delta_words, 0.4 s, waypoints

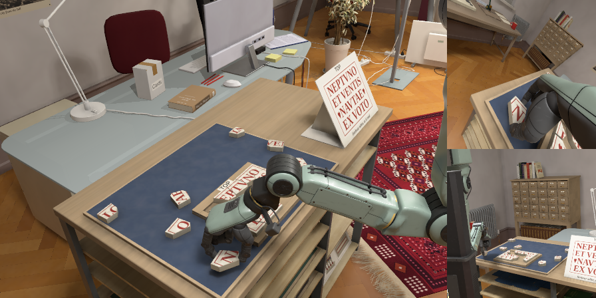R -29 714 639, 0 100 0, -98 0 19, 29, tips 20 22 148, 19 89 150, 8 52 78, -13 50 70. Base. Camera 777, -3 55 84, 100 5 0

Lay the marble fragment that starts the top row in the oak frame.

R left 9 up 23 away 87 cw 3 close 15t501518497i502482497m500502498r500501498 B500500500
